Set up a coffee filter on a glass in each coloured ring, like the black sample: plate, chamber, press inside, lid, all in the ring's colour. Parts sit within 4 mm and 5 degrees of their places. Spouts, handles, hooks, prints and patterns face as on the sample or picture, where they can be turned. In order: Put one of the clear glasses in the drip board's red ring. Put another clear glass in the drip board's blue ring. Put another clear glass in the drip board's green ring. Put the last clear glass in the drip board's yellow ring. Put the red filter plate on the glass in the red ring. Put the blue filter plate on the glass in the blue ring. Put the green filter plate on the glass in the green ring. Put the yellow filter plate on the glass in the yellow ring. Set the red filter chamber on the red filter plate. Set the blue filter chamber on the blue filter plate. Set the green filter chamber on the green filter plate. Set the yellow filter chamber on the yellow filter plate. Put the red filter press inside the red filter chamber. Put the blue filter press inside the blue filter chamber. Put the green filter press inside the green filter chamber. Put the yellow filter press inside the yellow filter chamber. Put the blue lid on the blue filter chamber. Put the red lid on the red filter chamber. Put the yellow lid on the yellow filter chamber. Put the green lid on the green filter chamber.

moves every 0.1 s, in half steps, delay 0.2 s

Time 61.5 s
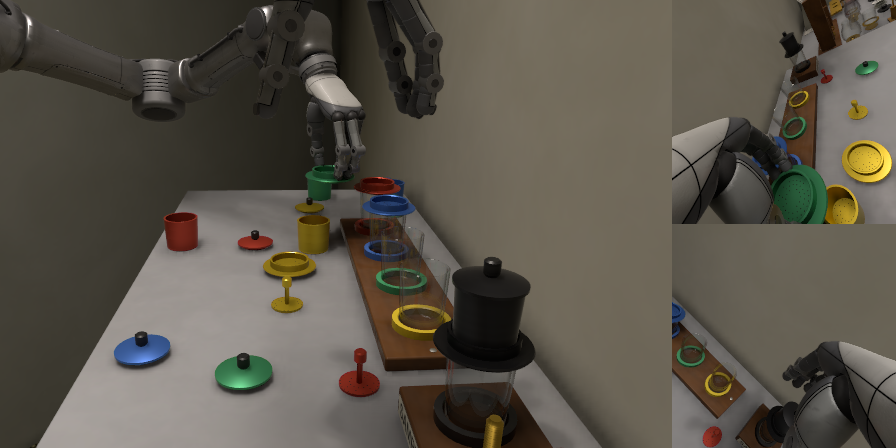C518 R499512364500600500595500530104t509490633i525612635m507613635r489613631e428480286 L499549468499600500439499579052t513486634i525417635m507417635r489453560e412527527

L550486406t500486499
L550490406t499486499
L550494406t499486498m500506499
L548502406t499486498
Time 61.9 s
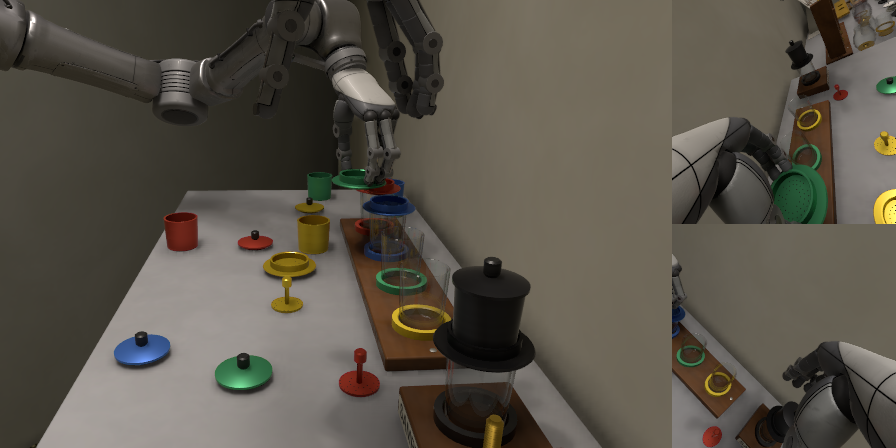C518 R500512364500600500595500530104t509490633i525612635m507613635r489613631e428480286 L509546450499600500439499579052t513486634i525417635m507417635r489453560e424526516

L544516412t499486498
L539526426t499486498
L526532453t499486498
L511532477t499486498
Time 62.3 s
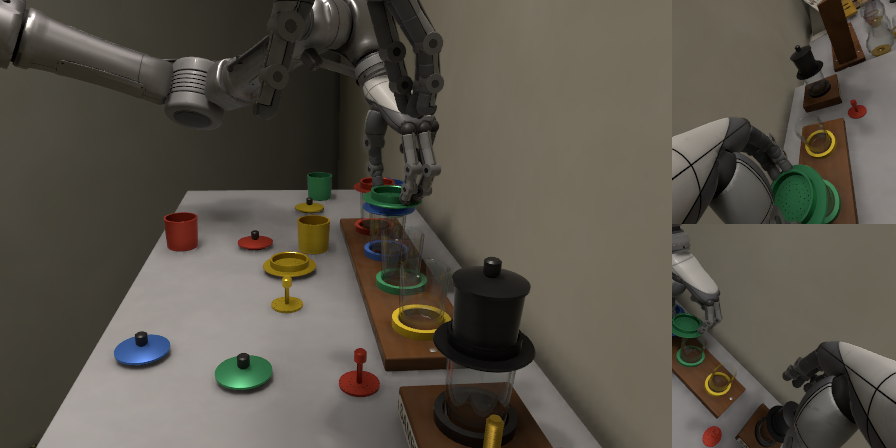C518 R500512364500600500595500530104t509490633i525612635m507613635r489613631e428480286 L520549429499600500439499580052t513486634i525417635m507417635r489453560e437525495

L502520496t499486498
L498508502t499486498
Lt499486498
Lt499486499i500506500
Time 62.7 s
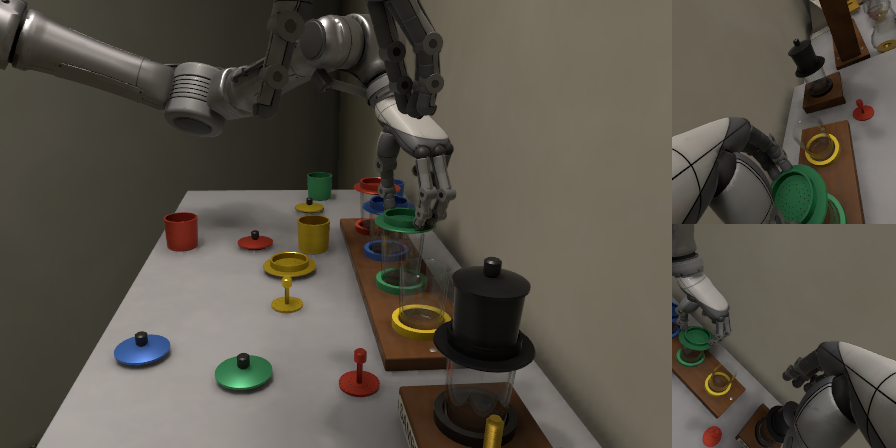C518 R499512364500600500595500530104t509490633i525612635m507613635r489613631e428480286 L522554426500600500439500579052t513486634i525417635m507417635r489453560e437527492

Lt499486499
Lt499486498
L496498502t499486498
L496498504t499486498
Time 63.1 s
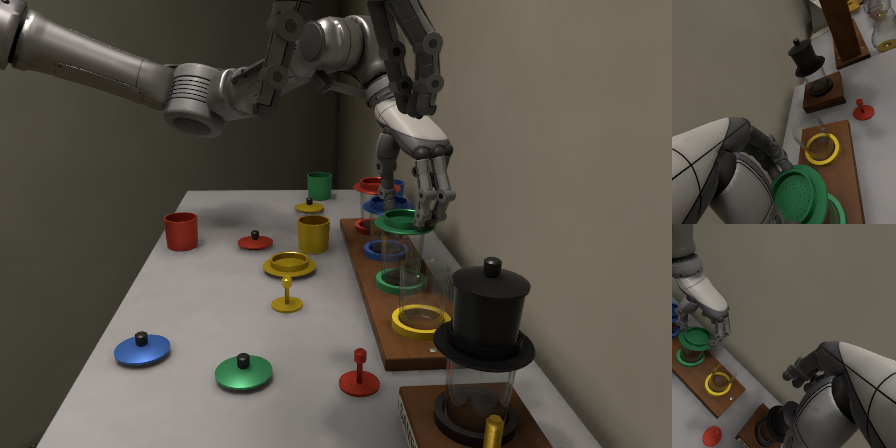C518 R499512364500600500595500530104t509490633i525612635m507613635r489613631e428480286 L522554426500600500439500579052t513485634i526417636m507417635r489453560e437527492

Lt499487498
Lt499487498
Lt499487498
Lt499486499
L498500500t499486499
L498506502t499486499
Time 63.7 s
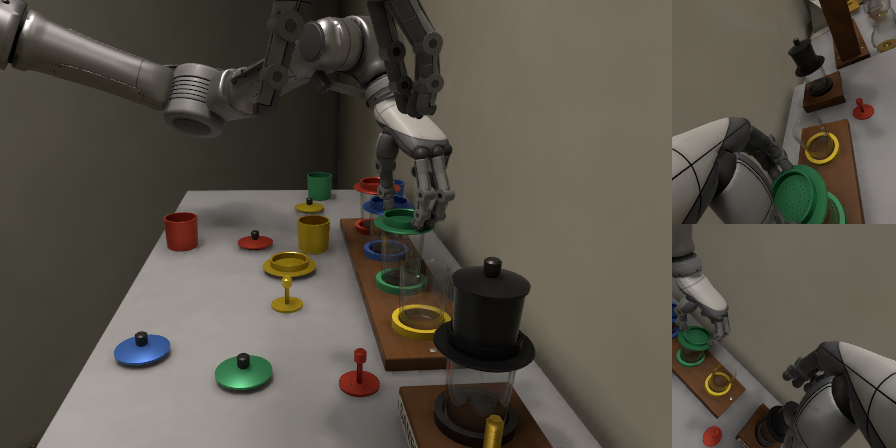C518 R499512364500600500595500530104t509490633i525612635m507613635r489613631e428480286 L522554426500600500439500579052t513485634i526417636m507417635r489453560e437527493

L498510502t499486498
L498512500t499487498
L498510500t499487498
L498508500t499487498
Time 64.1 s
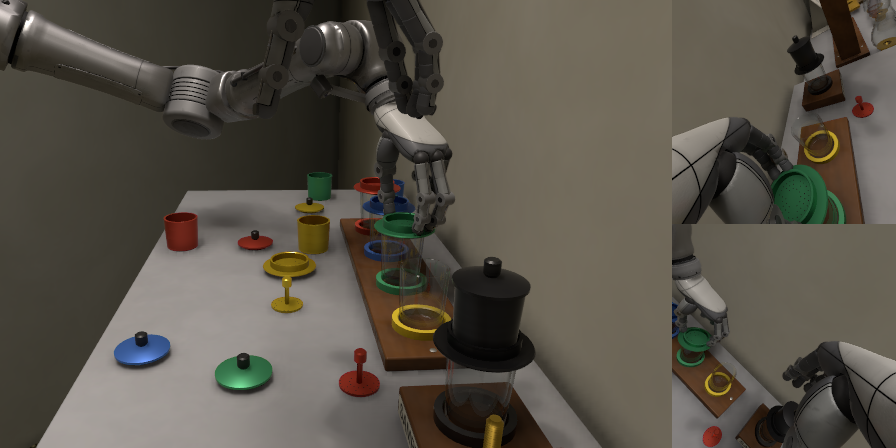C518 R499512364500600500595500530104t509490633i525612635m507613635r489613631e428480286 L522556427500600500439500579052t513485634i526417636m507416635r489453560e437528493

Lt499486499
Lt499486499
Lt499486499
Lt499486498
Lt499486498
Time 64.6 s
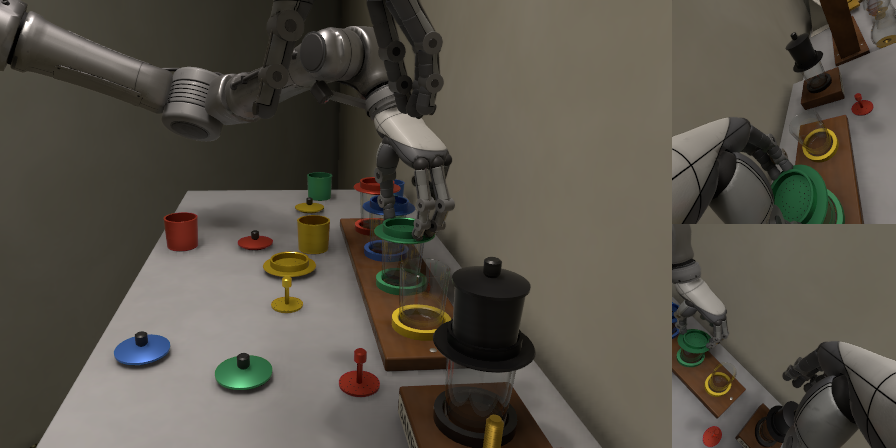C518 R499512364500600500595500530104t509490633i525612635m507613635r489613631e428480286 L522557427500600500439500579052t513485634i526417636m507417635r489453560e436529493

L498500500500498500500t499493499i500503499m500503499
Lt500500501i500501500m500501500
L496500500500498500500t500501500i500499500m500499500
hold
L498492502t500500499i500498500m500498500
